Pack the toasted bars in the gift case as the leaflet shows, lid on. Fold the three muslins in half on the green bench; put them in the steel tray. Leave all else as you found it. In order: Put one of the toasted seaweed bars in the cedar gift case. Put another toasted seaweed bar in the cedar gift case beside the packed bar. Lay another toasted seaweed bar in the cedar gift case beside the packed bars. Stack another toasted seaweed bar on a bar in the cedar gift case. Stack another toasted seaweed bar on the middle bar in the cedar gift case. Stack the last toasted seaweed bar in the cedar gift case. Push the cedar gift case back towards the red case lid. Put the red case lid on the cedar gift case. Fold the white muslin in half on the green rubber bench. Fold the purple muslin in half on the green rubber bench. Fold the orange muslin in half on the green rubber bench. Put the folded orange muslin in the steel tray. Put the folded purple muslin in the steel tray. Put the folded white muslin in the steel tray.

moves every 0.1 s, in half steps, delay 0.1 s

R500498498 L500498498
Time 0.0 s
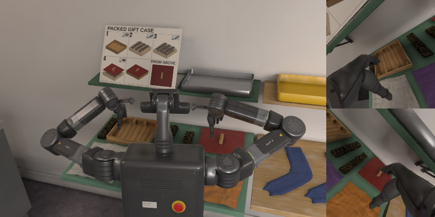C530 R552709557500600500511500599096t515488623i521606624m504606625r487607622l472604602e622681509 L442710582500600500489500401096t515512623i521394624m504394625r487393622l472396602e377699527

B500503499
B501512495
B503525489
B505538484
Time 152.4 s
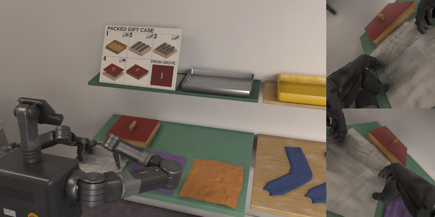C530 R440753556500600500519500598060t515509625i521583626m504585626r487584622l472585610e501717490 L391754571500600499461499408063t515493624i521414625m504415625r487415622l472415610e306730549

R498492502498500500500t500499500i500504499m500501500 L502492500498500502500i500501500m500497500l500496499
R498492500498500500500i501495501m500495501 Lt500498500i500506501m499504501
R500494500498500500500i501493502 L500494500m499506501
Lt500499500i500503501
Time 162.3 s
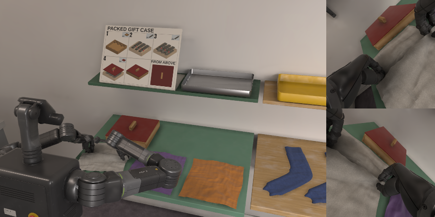C530 R442754564500600501520499598000t516542622i521556624m504557624r488553622l473555609e500717491 L395754578501600501460501408000t514451623i521445626m504442624r488449622l472447609e309730550

hold
R500498498 L499494496t503491496i499509496m500499500r500497501l500497501
L499492494t502511502i500492501m500487502r499488502l496485503
L497486492t501536503i501472501m500477502r499469502l499470501
L497486490t501543502i501468500m500473501r500467500l500469499
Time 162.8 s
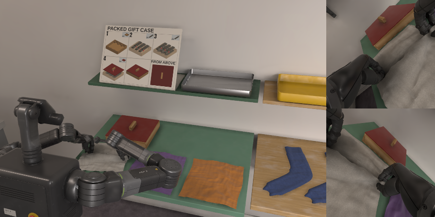C530 R442754564500600501520499598000t516542622i521556625m504557624r488553622l473555609e500717491 L395753577501600501460501408000t514453623i521444626m504439624r487445623l471443611e309730550

L495484489t500537500i500474499m500480500l502478497
Rm500497499 L495486489i499485498m500486499r501488498l502486496
R498498500 L497486490r500492499
L499488492r500495499
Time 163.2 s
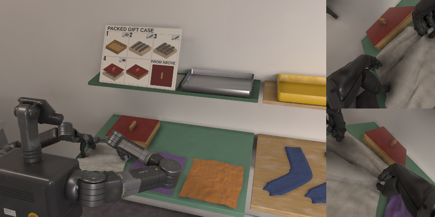C530 R442754564500600501520499598000t516542622i521556625m504557624r488553622l473555609e500717491 L394751575501600501460501408070t515496625i521412626m504411626r487413623l471412610e309729551

Rl500499500 Lm500499500
L498496498l500497499
hold
hold
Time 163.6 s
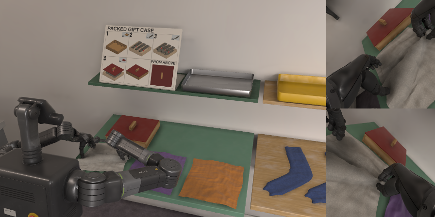C530 R442754564500600501520499598000t516542622i521556625m504556624r488553622l473555609e500717491 L394749574501600501460501408076t515499625i521408625m504408625r487408622l473408608e310729551

hold
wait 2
L500502498
L500508498
L499514496502500500500
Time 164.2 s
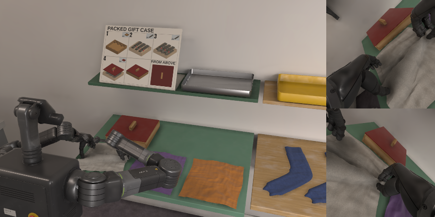C530 R442754564500600501520499598000t516542622i521556625m504556624r488553622l473554609e500717492 L394750574501600501460501408076t515499625i521408625m504408625r487408622l472406608e310729551

L499516496
L499514496
L499510496
L498506498
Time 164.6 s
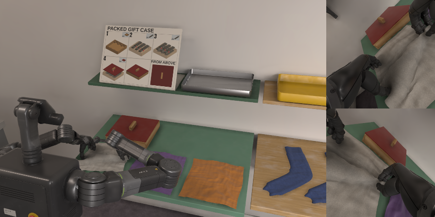C530 R442754564500600501520499598000t516542622i521556625m504556624r488553622l473554609e500717492 L394753574500600502460502408076t515499625i521408625m504408625r487408622l472406608e309731550

hold
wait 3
L500500498
L500504498
L500506498
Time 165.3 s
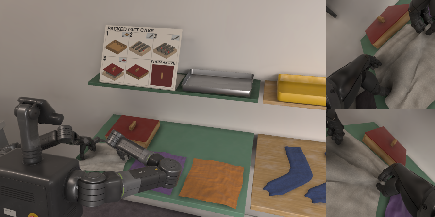C530 R442754564500600501520499598000t516542622i521556625m504556624r488553622l473554609e500717491 L394754574500600502460502408076t515499625i521408625m504408625r487408622l472406608e309731549

L498506498
Lt501499500
hold
hold
Lt501499500
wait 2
Lt501498500
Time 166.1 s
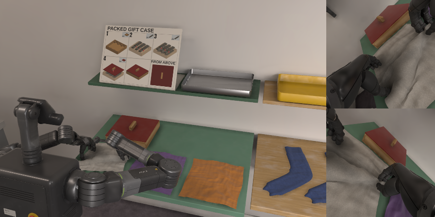C530 R442754564500600501520499598000t516542622i521556625m504556624r488553622l473554609e500717492 L394754574500600501460501408076t515499624i521408625m504408625r487408622l472406608e309731549

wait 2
Lt500493500i500505500m500505500r500505500l500504502
hold
Lr500505500
L500502500t500497501i500503500m500505500r500503500l500503501
Lt501493501m500501500r500504500l500505500
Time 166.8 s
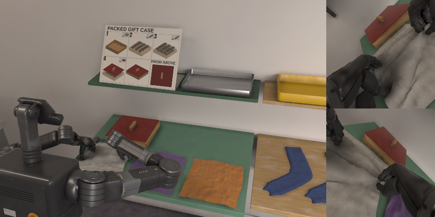C530 R442754564500600501520499598000t516542622i521556625m504556624r488553622l473554609e500717492 L394754573500600501460501408072t514498624i521413625m504410625r487412622l472410609e309731549

L500504500t501486501i500505500m500502500r500504500
Lt501479500i500507500m500503500
L498504500t501477499i500507500
Lt502478499i500506500m500504500r500502500l500501500
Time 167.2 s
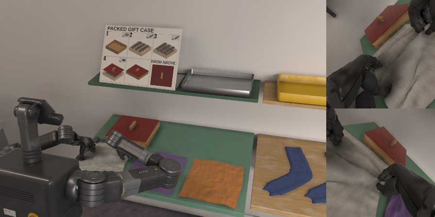C530 R442754564500600501520499598000t516542622i521556625m504556624r488553622l473554609e500717492 L394754573500600501460501408066t514497624i521418625m504413625r487417622l472415609e309731549

Lt502482498i500505499m500505499r500504500l500504500
Lt501488499m500506500r500507500l500506500
Lt501491499r500507500l500507500
Lt501495500i500501500m500503500r500506500l500506500
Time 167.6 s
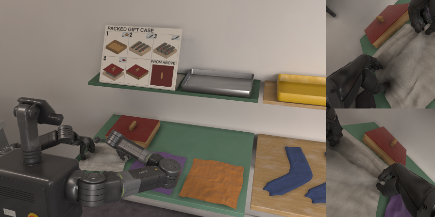C530 R442754564500600501520499598000t516542622i521556625m504556624r488553622l473554609e500717492 L394754573500600501460501408047t515484624i521425625m504419625r487421622l472419609e309731549

Lt501494500m500502500r500504500
hold
Lt500500501i500497501r500496500l500495500
L500504500500498500500r500495500
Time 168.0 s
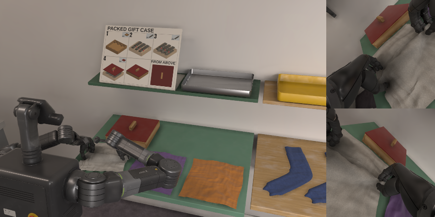C530 R442754564500600501520499598000t516542622i521556625m504556624r488553622l473554609e500717492 L394754573500600501460501408045t515484624i521426625m504422625r487427622l472425609e309731549

L500498498500500500500
Lt501500500
L498500498
Lt501500499
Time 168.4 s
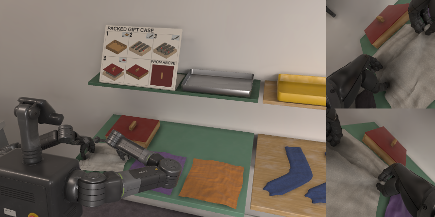C530 R442754564500600501520499598000t516542622i521556625m504556624r488553622l473554609e500717492 L394754573500600501460501408047t514484625i521423626m504422625r487422622l472420609e309731550

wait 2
L500502498
hold
L498504498
hold
Lt501499501i501499500
hold
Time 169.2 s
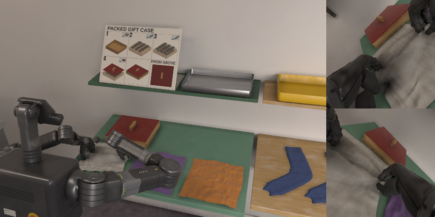C530 R442754564500600501520499598000t516542622i521556625m504556624r488553622l473554609e500717491 L394754573500600501460501408047t515484624i521422626m504422625r487422622l472420609e309731549

hold
L500504500
Lt501499500i500501500r500501500l500501500
L500504500t500495500i499506500m500504500r500505500l500506500
L502504502
L501502504500500500500i500505500m500504501r500504500
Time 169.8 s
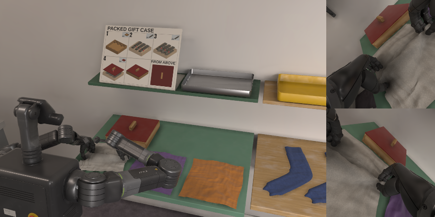C530 R442754564500600501520499598000t516542622i521556625m504556624r488553622l473554609e500717492 L394754573500600501460501408046t515484625i521423626m504423625r487423622l472421609e309731549

L503502508t501497499i500501499m500499500r500504500l500504500
Lt501489499i500505499m500501500r500505500l500504500
Lt502482497i500507499m500503499l500504500
Lt502479496i500508498m500504499
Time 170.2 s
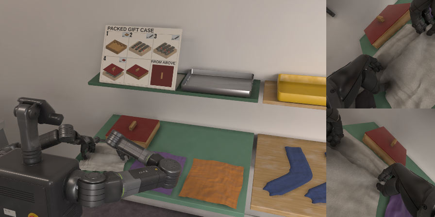C530 R442754564500600501520499598000t516542622i521556625m504556624r488553622l473554609e500717492 L395754575500600500460500408042t514485624i521428625m504426625r487429622l472428609e310731550

Lt502482496i500507499m500505499r500502500l501503500
Lt500492499m500504500r500504500l501504500
Lt499501501i500501501
Lt499505502r500504500l500504500
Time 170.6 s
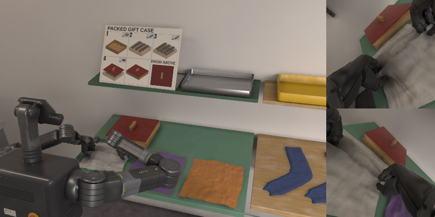C530 R442754564500600501520499598000t516542622i521556625m504556624r488553622l473554609e500717492 L395754575500600501460501408015t516464621i521437624m504430624r487433622l473431609e309731550

Lt499506502m500503500r500504500l500504500
hold
Lt500504501
Li500499501r500502500l500501500
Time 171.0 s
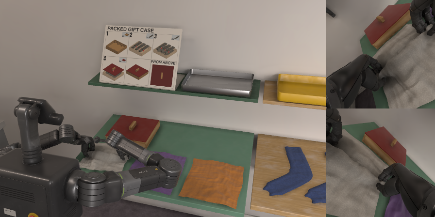C530 R442754564500600501520499598000t516542622i521556625m504556624r488553622l473554609e500717492 L395754575500600501460501408019t515469623i521437624m504432625r487438622l473436609e309731550

Lt500501500i500501500m500502500l500501500
L500502500t500496499i500503500m500503500
L501502504502500498500t501490497i500506498m500504499
L501504506504500499500t501491498i500505499l500501500
L501502504t500495499m500502500r500501500
Lt500502502i500500501m500500501l500502500
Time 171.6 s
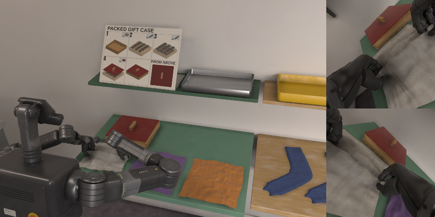C530 R442754564500600501520499598000t516542622i521556625m504556624r488553622l473554609e500717492 L395754576501600502460502408008t516462621i521441624m504437624r488440622l473438609e309731549

L500502500t499504502r500502500l500502500
Lt500505502r500502500l500502500
Lm500500501r500503500l500502500
Ll500502500
Lt499505502
L498504498500500500500i500498501
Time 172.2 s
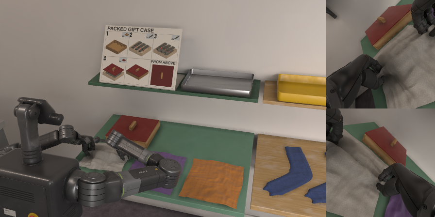C530 R442754564500600501520499598000t516542622i521556625m504556624r488553622l473554609e500717492 L395754576501600503460503408007t516463623i521442624m504439625r488444622l472442609e309731549

L498502498t500501500i500501500m500501500r500501500l500501500
L500502500t500494498i500505499m500503499
Lt501490496i500507498m500504499l500501500
Lt501490497m500504499
Lt501492498i499506498r500501500l500501500
L500500498m500502500
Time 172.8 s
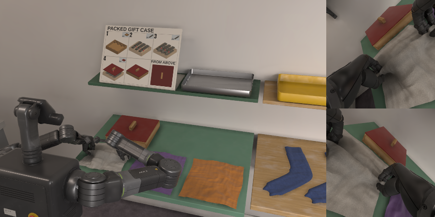C530 R442754564500600501520499598000t516542622i521556625m504556624r488553622l473554609e500717492 L395754577501600503460503408000t516458621i521444624m504442624r488445622l472443609e309731550

Li499507498r500502500l500502500
Lt501492497i500508498m500502500
Lr500502500
L498502500t501491497m500502500l500501500
Li499509497r500502500l500501500
Ll500502500
Lt501490496m500502499
Lr500501500
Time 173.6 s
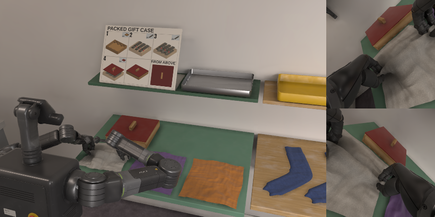C530 R442754564500600501520499598000t516542622i521556625m504556624r488553622l473554609e500717492 L396754577501600503460503408000t516458622i521445625m504445624r488448622l472446609e309731550

R498494500 L498498500
R498488500502500500500 L498494502
R500480500504500499500 L499484504502500500500
R500476498504500499500 L501476504504500499500
R500470498506500497500 L501468504504500499500
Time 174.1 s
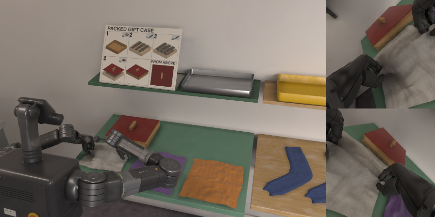C530 R442752564500600502520498598000t516542622i521556625m504556624r488553622l473554609e500717492 L395753577501600503460503408000t516458622i520445625m504446624r488449622l472447609e310731550

R502468500 L499468506504500499500
R501466504506500499500 L501468508504500499500
R501468506506500499500 L501470510504498499500
R503470508506500497500 L502470512504498499500
